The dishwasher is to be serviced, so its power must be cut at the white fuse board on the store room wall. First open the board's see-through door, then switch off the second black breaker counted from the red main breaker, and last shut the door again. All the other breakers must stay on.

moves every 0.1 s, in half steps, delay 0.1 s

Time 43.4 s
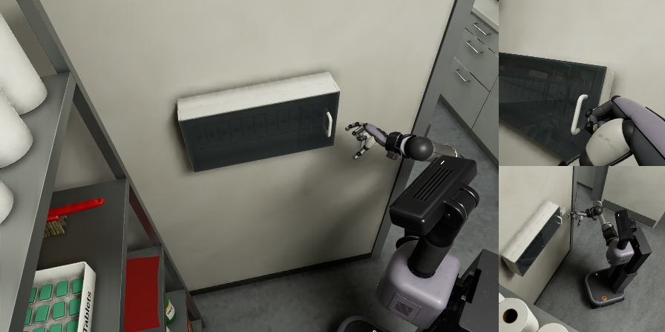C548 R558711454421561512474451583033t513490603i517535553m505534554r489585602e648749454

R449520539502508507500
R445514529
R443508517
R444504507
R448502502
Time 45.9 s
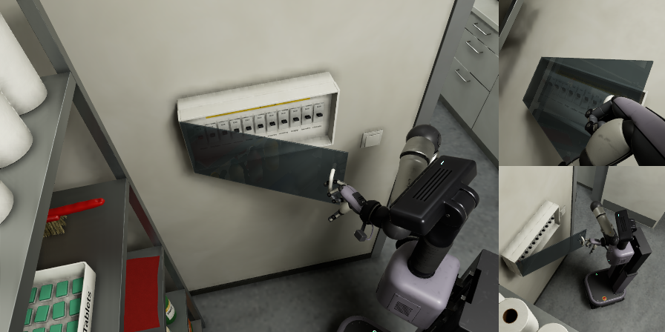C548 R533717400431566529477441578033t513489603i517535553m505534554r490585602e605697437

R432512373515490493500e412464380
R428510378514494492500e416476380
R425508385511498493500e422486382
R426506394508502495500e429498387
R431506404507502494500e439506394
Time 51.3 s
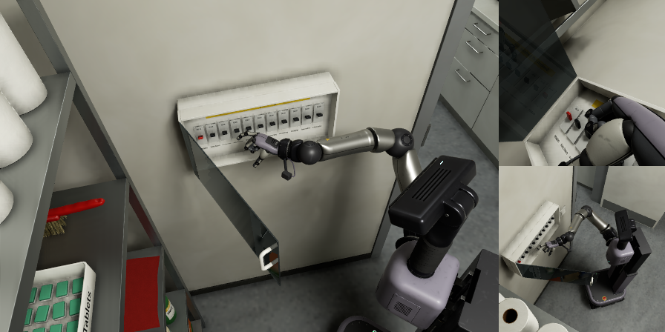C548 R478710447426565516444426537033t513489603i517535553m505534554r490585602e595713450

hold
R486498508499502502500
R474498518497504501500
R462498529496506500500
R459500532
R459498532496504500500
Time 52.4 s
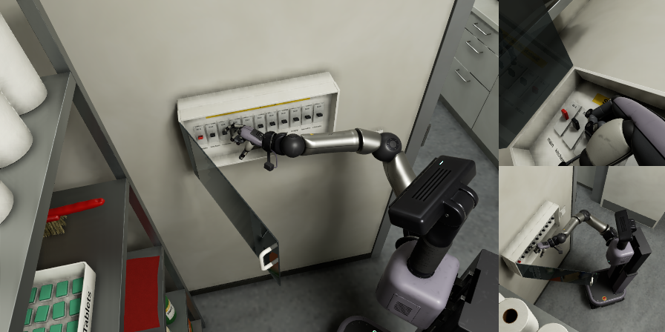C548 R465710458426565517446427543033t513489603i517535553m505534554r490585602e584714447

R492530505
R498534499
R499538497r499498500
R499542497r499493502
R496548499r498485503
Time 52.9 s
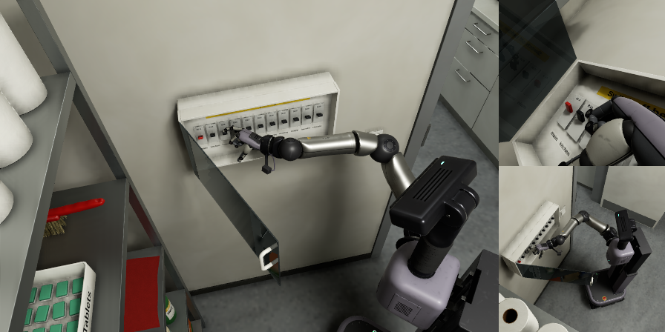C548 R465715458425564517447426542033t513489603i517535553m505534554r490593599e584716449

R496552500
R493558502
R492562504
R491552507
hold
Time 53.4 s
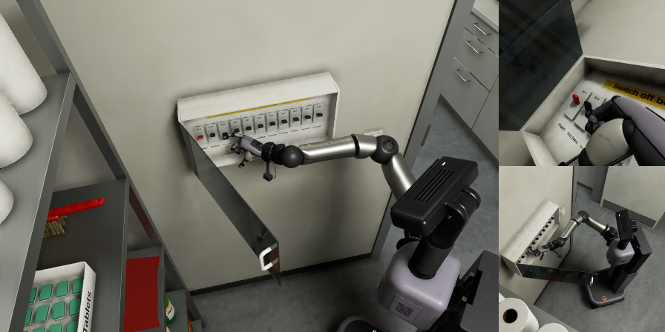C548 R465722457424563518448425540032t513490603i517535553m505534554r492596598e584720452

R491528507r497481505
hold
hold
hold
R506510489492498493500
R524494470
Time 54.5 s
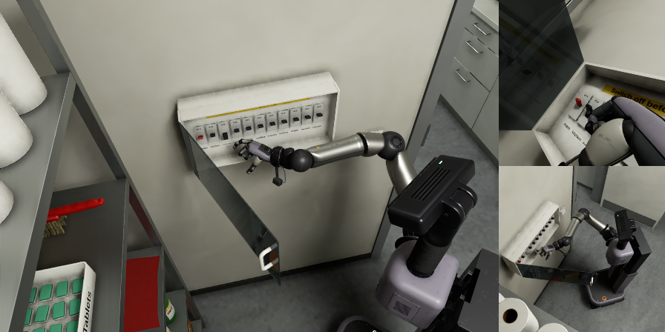C548 R473719448425565514445428542033t513490603i517535553m505534554r489577603e591717452

R551478391
R550480388496496499500
R549480384496496499500
R549480379496496499500
R547482377496496500500
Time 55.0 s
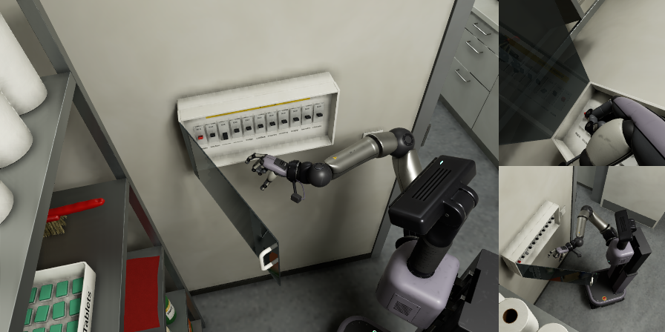C548 R484714424425566510443429542033t513489603i517535553m505534554r489577603e595709448

R546484374e490464462
R545486372496496499500
R544488369496498499500
R544490367496498499500
R546492363496500500500
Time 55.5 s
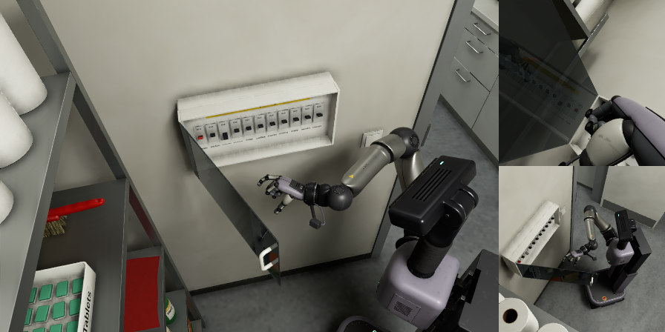C548 R493712401425566506442430543033t513489603i517535553m505534554r489577603e594703441

R545496361496500500500
R545502361496500500500e472456415
R544510363496500500500e469462410
R541518366496502500500e469468405
R537522369496502500500e470472397
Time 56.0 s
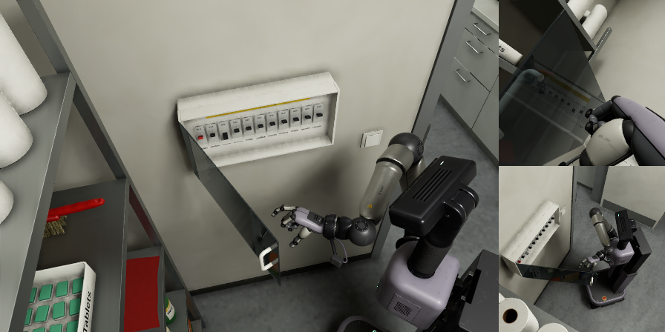C548 R502711374425566505443431545033t513489603i517535553m505534554r489577603e589694425

R530528371496502500500e456486399
R523530372496502500500e445498401
R508532379496502499500e444508398
R492532388496504499500e451512397
R471530406496504499500
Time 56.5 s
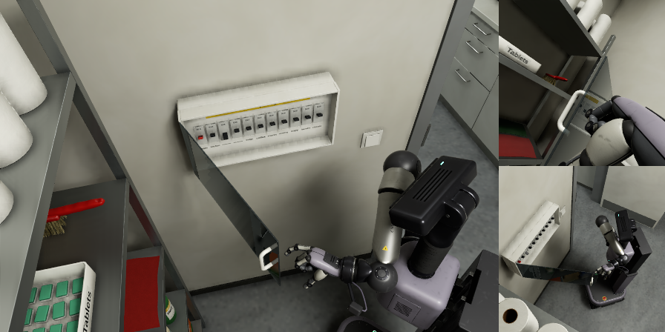C548 R507717346425566504444433549033t513489603i517535553m505534554r489577603e578691401

R454528428496504500500
R441522463496504500500
R440516495494508500500
R464506527492512499500
R495500547488520498500e496502518
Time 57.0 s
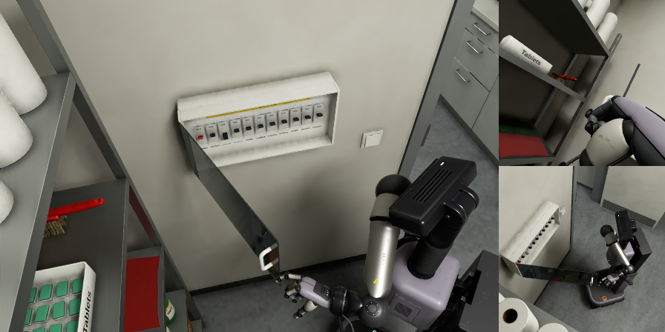C548 R498722336425566505446435553033t513489603i517535553m505534554r489577603e572695390

R526492556485524499500e509492529
R546492560483528500500e515490529
R559490560481532499500e529482526
R564490564478534501500e538480525
R568490570478534501500e540478532
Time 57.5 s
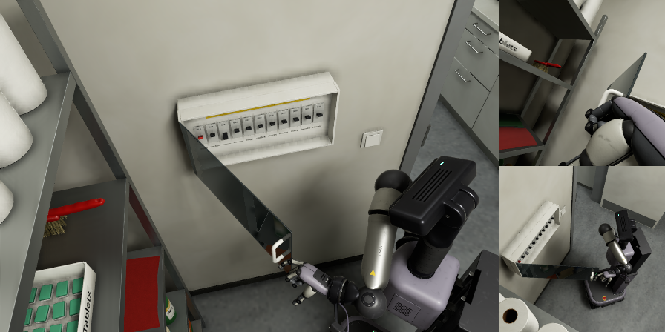C548 R504721347427567511456442569033t513489603i517535553m505534554r489577603e576692395

R570490577478534502500e538482542
R573490586478534502500e540486553
R574490595478534502500e542490565
R575490604480532503500e557488572
R574490612482530504500
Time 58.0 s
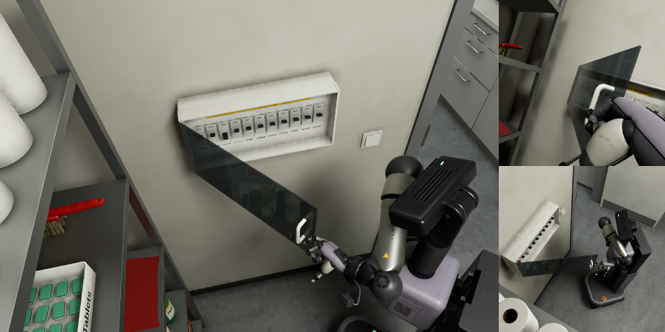C548 R518719363429568517475453585033t513489603i517535553m505534554r489577603e584689406

R571490620483528505500
R567492625483526506500e592502585
R563494630485524505500
R558494632487520506500
R555496633492514504500e589546607
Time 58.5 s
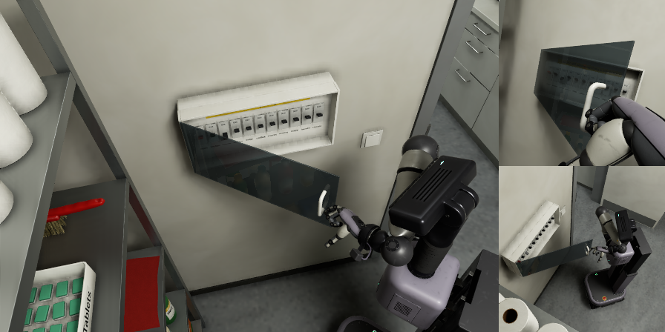C548 R532717388429567521493463593033t513489603i517535553m505534554r489577603e602690424

R550498636496508505500e587564611
R545500638e589582611
R540500640e592596604
R536500641501500503500e584610597
R529500643e580620585
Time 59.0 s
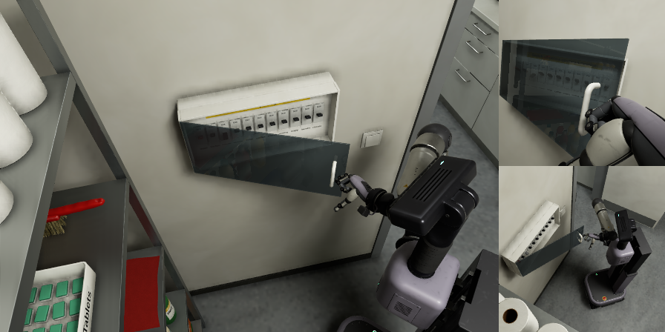C548 R542717413428566522498466594033t513489603i517535553m505534554r489577603e616702442

R521500640501500503500e575620568
R512500636501500503500e569612549
R506500624501498503500e558600534
R502500611501498503500
R499500596
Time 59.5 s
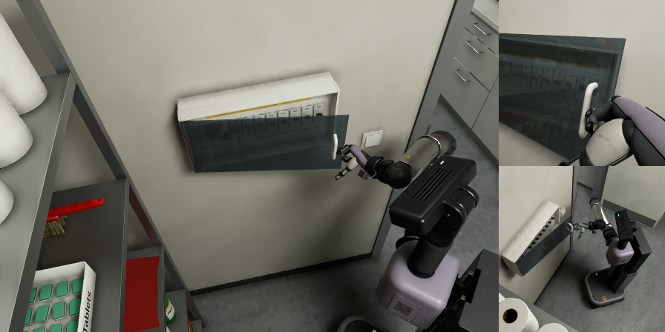C548 R546717441427565522497466594033t513489603i517535553m505534554r489577603e631724455

R495498583501498503500
R494500568
R493498555
R494500545
R495498537
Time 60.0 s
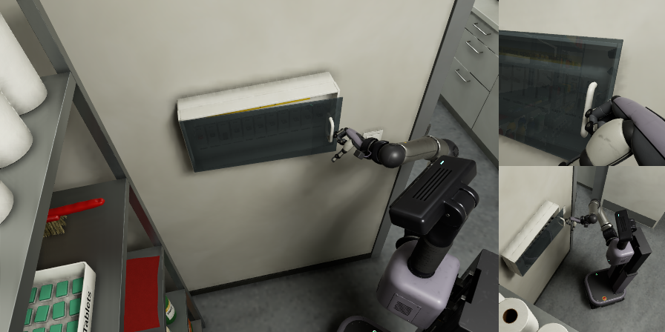C548 R546717458426564521496465594033t513489603i517535553m505534554r489577603e637735457

R496498528
R495498524
R497500514
R497500508
hold
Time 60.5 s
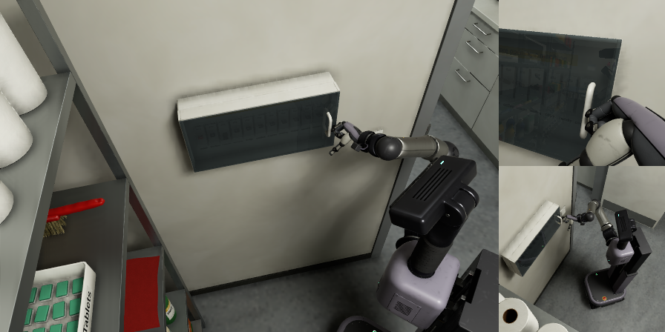C548 R545717464426564521496465594033t513489603i517535553m505534554r489577603e638737457

hold
hold
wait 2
R500498489t500509501i500498523m500506532r501504499
R500498483t500501501i500513546m499546552r501511499
R501498475t500499500i501543550m499557546
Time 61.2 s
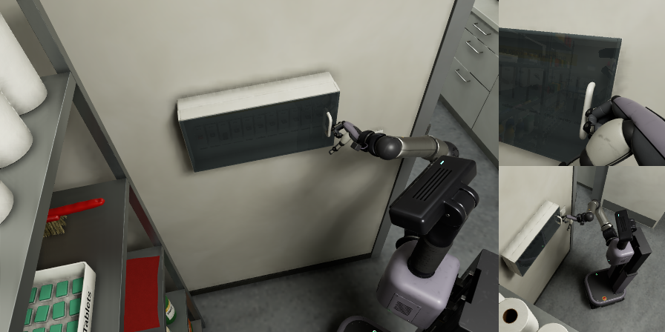C548 R545717464426564521496465594026t513493604i517531565m504532570r489579603e638738457

R500498472i500553530r500508499
R493500474i500541507m500539503r500505500
R489502477499500497500i500519497m500531498r500503500
R493502472i500514496m501530496
R497502463498498499500i500511496m502529494
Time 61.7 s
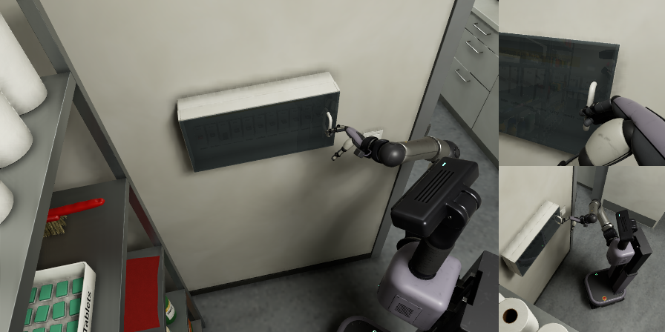C548 R546716457426564521497465594078t513490603i518584606m502578606r489590602e637735457

R498500452i500505498m503527493
R500498442498498499500i500501500
R500498430
R502498420499498497500m500495502
R502498413m499486505
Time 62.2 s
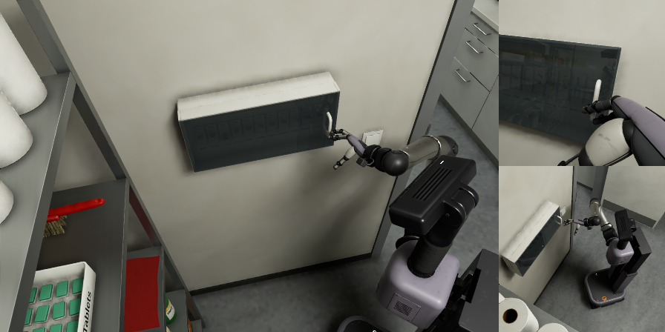C548 R546717446426565520496467594081t513490603i518589604m505606600r489590602e634728456

R502498418m499485505
R502500441m499490503
R502500467m499495501
hold
Rm500499500
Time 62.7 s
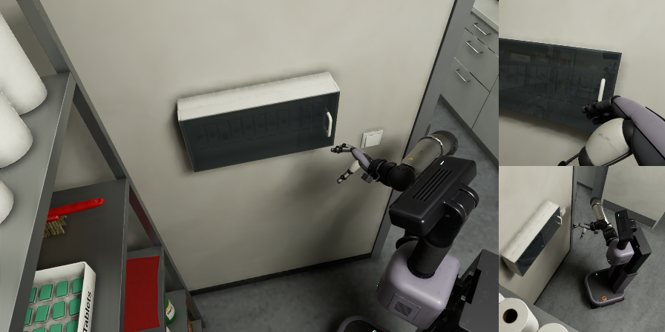C548 R547716435427565519495467594081t513490603i518589604m503590605r489590602e631721454

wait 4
R496500499
hold
hold
R496498499
hold
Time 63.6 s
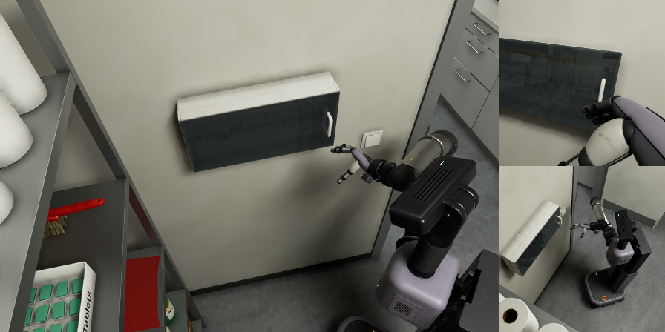C548 R546717435427565519495467594081t513490603i518589604m503590605r489590602e630721454

hold
hold
hold
hold
hold
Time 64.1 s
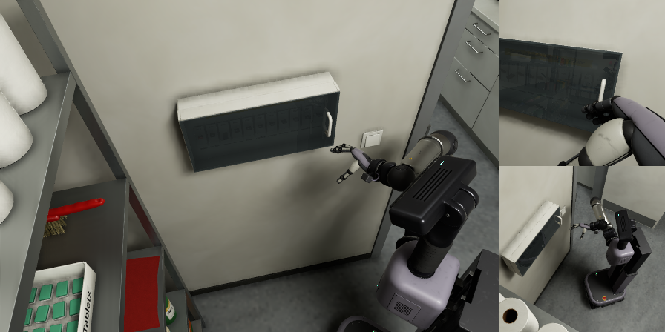C548 R546716435427565519495467594081t513490603i518589604m503590605r489590602e630721454

hold
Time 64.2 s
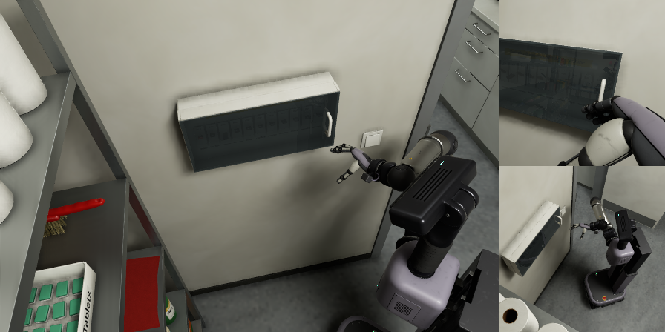C548 R546716435427565519495467594081t513490603i518589604m503590605r489590602e630721454

hold
hold
hold
hold
hold
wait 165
done
